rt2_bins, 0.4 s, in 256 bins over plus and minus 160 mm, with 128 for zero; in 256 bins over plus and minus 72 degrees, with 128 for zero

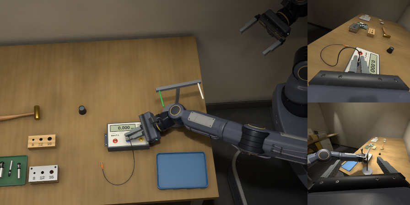R 280 -271 1191, 89 40 -22, 41 -91 1, 110. L 774 -138 872, 91 4 -42, 10 -99 12, 8. Camera 830 564 2423, -10 -47 -88, -98 20 1

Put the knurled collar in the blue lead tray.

0 128 128 128 128 128 128 0 128 128 128 128 128 129 255
